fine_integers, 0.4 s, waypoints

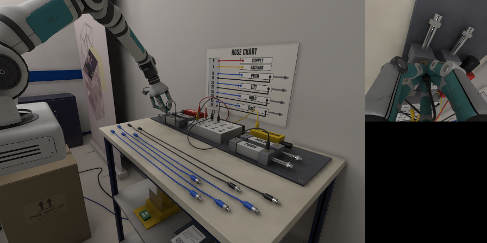R 678 287 76, 29 -19 -94, 78 -52 35, 7, tips 0 -13 143, 10 -3 145, 7 8 144, -7 9 143, -12 -3 146. Base. Camera 130 -552 324, 59 75 -30, 79 -62 -1
67845,28716,7565,24890,13257,2397,723,0,-1259,14292,1022,-349,14548,654,820,14404,-742,912,14312,-1181,-315,14614,0,0,0

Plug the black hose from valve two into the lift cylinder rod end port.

67807,28765,6199,24900,13273,2392,860,0,336,13205,-1994,681,11929,-1066,-1433,12174,850,-1192,12315,2074,634,11873,8,0,0
